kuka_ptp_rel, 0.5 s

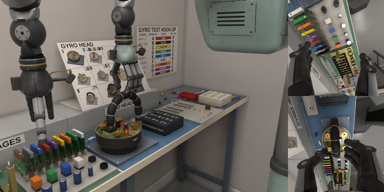R joints 103 0 -108 101 -70 9 13, 427 64 226, 1 0 -100, -100 5 -1, 43, tips 0 -31 144, 23 30 146, 0 30 147, -23 30 146. L joints 108 67 -125 116 -70 -1 107, 434 371 182, 0 -2 -100, -88 48 -1, 126, tips 0 75 145, 23 -73 147, 0 -74 147, -23 -74 147. Torso joints 843. Base. Camera -135 651 427, 60 -75 -28, -78 -63 0

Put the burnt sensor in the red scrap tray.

R: PTP_REL {A1 2.43, A2 -0.09, A3 -0.31, A4 0.64, A5 0.90, A6 2.11, A7 0.76}
R: GRIP(43.5)
L: PTP_REL {A1 -0.10, A2 -0.05, A3 -0.03, A4 -0.09, A5 0.11, A6 -0.04, A7 -0.04}
